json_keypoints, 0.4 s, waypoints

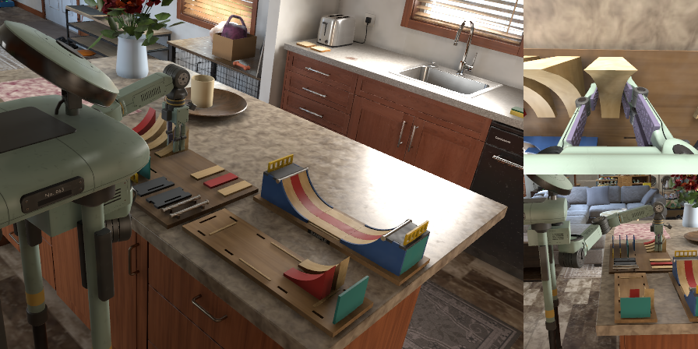R 752 310 45, 0 0 -100, -9 -100 0, 36. Base. Camera -447 -928 837, 73 51 -46, 62 -78 10
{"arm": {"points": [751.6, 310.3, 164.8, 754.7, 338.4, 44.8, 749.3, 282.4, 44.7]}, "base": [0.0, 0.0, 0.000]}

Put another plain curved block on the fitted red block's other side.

{"arm": {"points": [746.8, 300.2, 179.8, 748.2, 310.2, 59.8, 746.3, 290.3, 59.8]}, "base": [-0.3, 0.5, 0.000]}
